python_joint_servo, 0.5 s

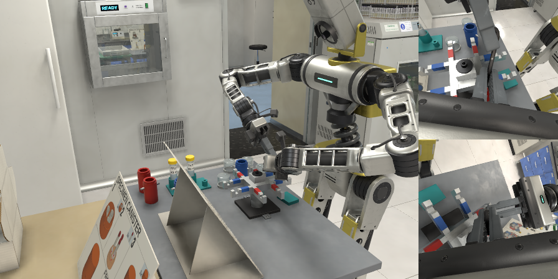R joints 73 47 -93 122 -78 38 -111, 315 8 197, -13 78 -62, 20 63 75, 5. L joints 67 53 -92 111 -52 47 -88, 329 48 165, -25 -80 -54, -91 39 -16, 6. Torso joints 474. Base. Camera 959 1025 722, -35 -86 -36, -92 39 -3
right.servo_j([1.275, 0.822, -1.617, 2.138, -1.365, 0.661, -1.945])
right.gripper.move(0.005)
left.servo_j([1.175, 0.927, -1.606, 1.937, -0.916, 0.816, -1.542])
left.gripper.move(0.006)
torso.move(0.474)
base.move(0.000, 0.000, 0.000)

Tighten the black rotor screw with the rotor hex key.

right.servo_j([1.274, 0.822, -1.616, 2.138, -1.365, 0.661, -1.947])
right.gripper.move(0.000)
left.servo_j([1.175, 0.924, -1.604, 1.933, -0.914, 0.823, -1.547])
left.gripper.move(0.050)
